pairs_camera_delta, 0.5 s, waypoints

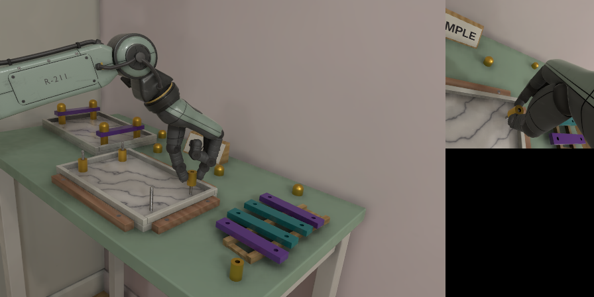R -60 49 755, -7 94 34, 92 -8 39, 6, tips 21 38 149, 21 72 150, 8 54 77, -14 51 68. Camera 1228, 9 -94 -33

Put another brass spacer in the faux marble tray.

position x=-2 y=+22 z=+8 rotation rx=+0.1 ry=+0.1 rz=-0.1 grip=-6 thumb thumb_x=+1 thumb_y=+6 thumb_z=-1 index index_x=+0 index_y=-6 index_z=-1 middle middle_x=+0 middle_y=+0 middle_z=+0 ring ring_x=+0 ring_y=-1 ring_z=+0
